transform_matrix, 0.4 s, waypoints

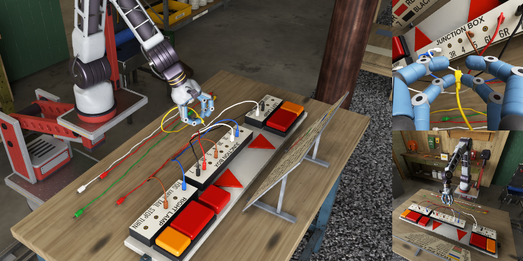R 842 -22 1029, 43 22 -87, -31 -87 -38, 20, tips 18 -18 131, 18 18 131, -18 11 144, -18 -11 144. Base. Camera 1449 -960 1807, -45 67 -60, 83 56 1
matrix: 0.846 -0.312 0.433 0.842 -0.435 -0.873 0.222 -0.022 0.309 -0.376 -0.873 1.029; gripper: 0.020; thumb: 0.018 -0.018 0.131; index: 0.018 0.018 0.131; middle: -0.018 0.011 0.144; ring: -0.018 -0.011 0.144
base: 0.000 0.000 0.000

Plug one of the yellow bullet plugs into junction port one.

matrix: 0.996 0.039 0.085 0.891 0.017 -0.970 0.244 0.069 0.092 -0.241 -0.966 1.028; gripper: 0.019; middle: -0.018 -0.007 0.134; ring: -0.018 0.008 0.134
